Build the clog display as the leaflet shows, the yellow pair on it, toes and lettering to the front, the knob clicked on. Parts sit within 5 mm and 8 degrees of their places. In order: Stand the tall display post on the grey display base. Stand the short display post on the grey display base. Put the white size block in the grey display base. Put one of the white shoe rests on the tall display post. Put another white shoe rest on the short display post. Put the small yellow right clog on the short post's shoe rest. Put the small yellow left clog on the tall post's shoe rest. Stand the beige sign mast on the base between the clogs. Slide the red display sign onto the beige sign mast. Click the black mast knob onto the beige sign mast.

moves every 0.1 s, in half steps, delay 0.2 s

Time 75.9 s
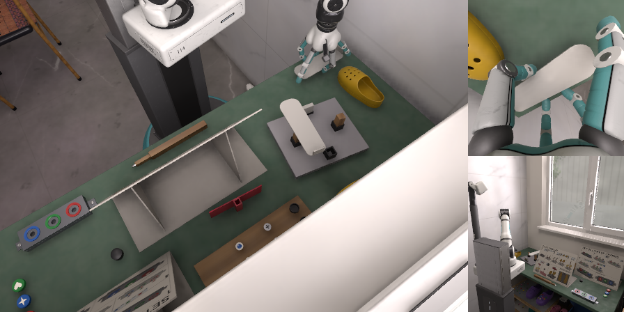C563 R559712442500600500448500585061t500461647i603467636m522531647r478531647l397466637e497567445

R501448445500546466500
R504458444501548464500
R505464440504552472500
R505466436508556479500i501500500r501497499
R506470432511558487500
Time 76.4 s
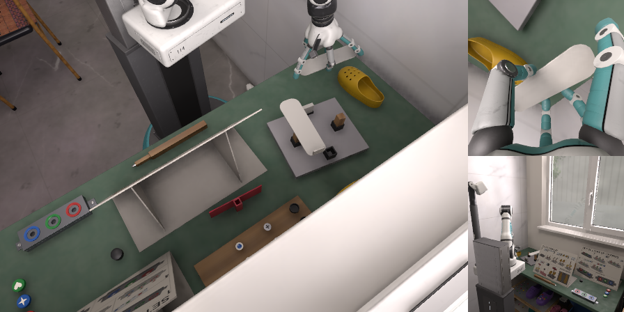C563 R561698430525597496482509598061t500461647i602467637m522531647r478531647l397466637e482558442

R505474431513558494500
R505480429512558496500m499497499l499500499
R506484427513560494500
R506488427515560499500
R506490427516558504500
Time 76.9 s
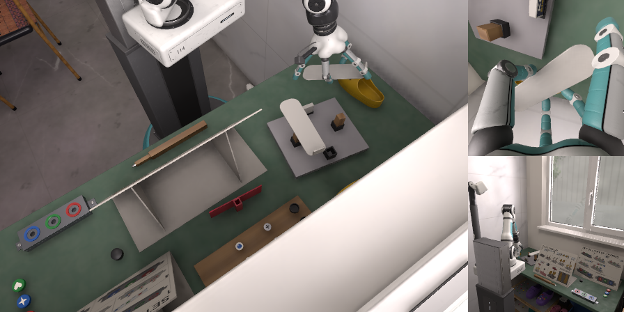C563 R563691411531594490536498593061t500461647i603467637m522531647r478531647l397466637e477556438

R508496428518554515500
R512498430519548524500
R513502432518544530500
R510506433517542530500
R509508441511534521500
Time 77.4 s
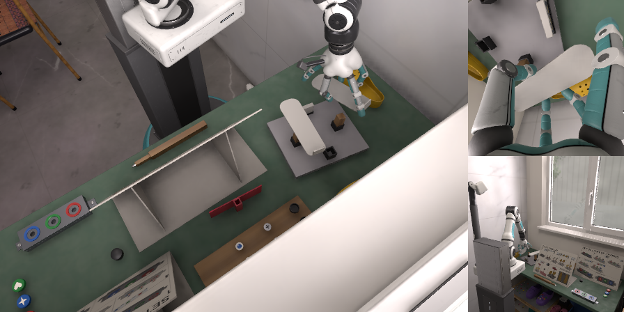C563 R565689392517598492579492561061t500461647i603467637m523531647r478531647l396466636e484561429

R506506455507524511500
R503502475500512504500
hold
R497498501
R497498501501500498500
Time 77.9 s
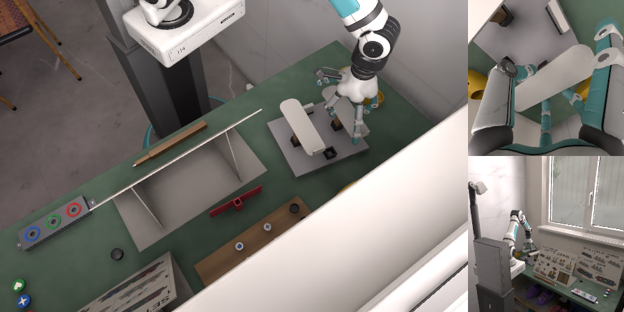C563 R568691378498600499593502537061t500461647i603467637m523531647r478531647l396466636e494571420

hold
hold
R496502500
R496506500
R496508500
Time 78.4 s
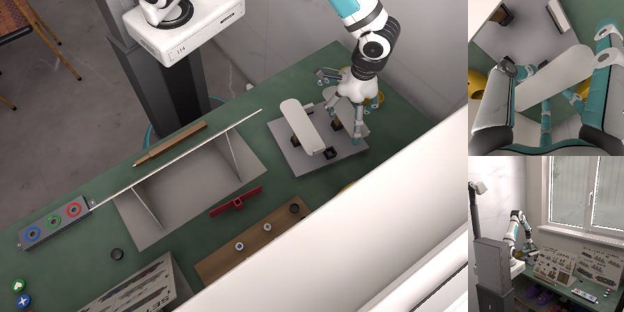C563 R568691378499600499593501537061t500461647i603467637m523531647r478531647l396466636e494571419

R497506501
R497504501
R498506499498500499500
R498512499
R497518501
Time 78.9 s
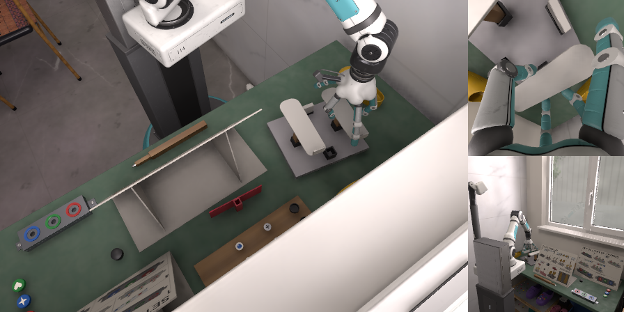C563 R568694378499600499593501537061t500461647i603467637m523531647r478531647l396466636e495572419

R497516501
R497510501
R498504499
hold
hold
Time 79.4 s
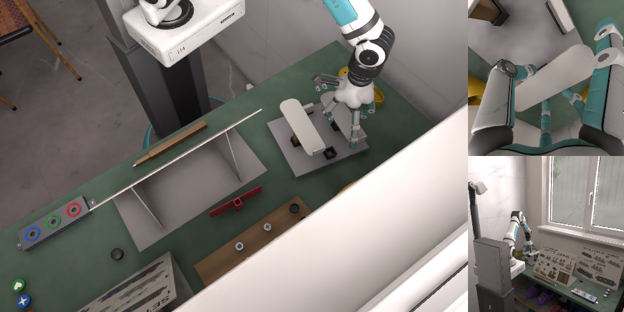C563 R568698378499600499593502537061t500461647i603467637m523531647r478531647l396466636e497574418

hold
Rt500502499m500498500r500499500
Rt500499500m500499500r500499500
Rm500501500r500501500
Rm500501500r499501500
Rt500499500m501501500
Rm501501500r499501500
Rt500495500i501500500m503504500r497504500
Rt500494500i505498496m504505500r496505500l495498497
Ri506498495l493498495
Ri506498494l493498495
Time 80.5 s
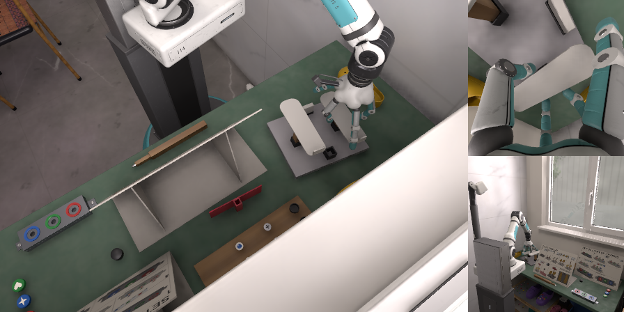C563 R568698378499600499593502537067t500458647i604467637m524533647r476533647l396466636e497574418

Rt500500499i505498496l496499496
hold
Ri502499498l497499497
hold
Rl496499496
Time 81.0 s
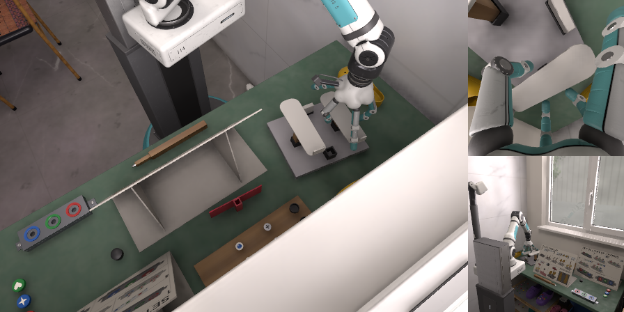C563 R568698378499600499593502537076t500454647i612464630m527537647r473537647l391465632e497574418

Ri503499497l496499496
hold
R497486497501502498500t500497500m502503500r498503500l498499498
R498464493499506497500t500493500m504505500r496506500l498499498
R500452477495516490500t500490500m506508500r494508500l497499497
